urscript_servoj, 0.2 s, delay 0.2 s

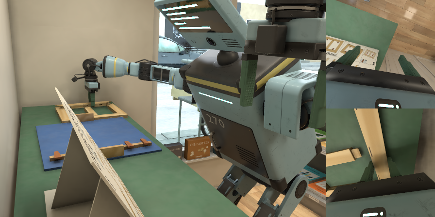R joints 123 85 -88 54 -92 93 -29, 380 -764 22, 0 0 -100, -4 -100 0, 38. L joints 22 133 21 88 133 -98 13, 434 441 295, 0 0 -100, 0 100 0, 110. Torso joints 358. Base. Camera 773 693 388, -49 -84 -25, -87 49 4
servoj([2.1460, 1.4839, -1.5393, 0.9445, -1.6063, 1.6312, -0.5043]) # right
rq_move(168) # right
servoj([0.3837, 2.3274, 0.3695, 1.5341, 2.3206, -1.7161, 0.2263]) # left
rq_move(0) # left
set_torso([0.358])
set_base([0.000, 0.000, 0.0000])

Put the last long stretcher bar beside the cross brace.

servoj([2.1410, 1.4839, -1.5401, 0.9484, -1.6021, 1.6263, -0.5005]) # right
rq_move(191) # right
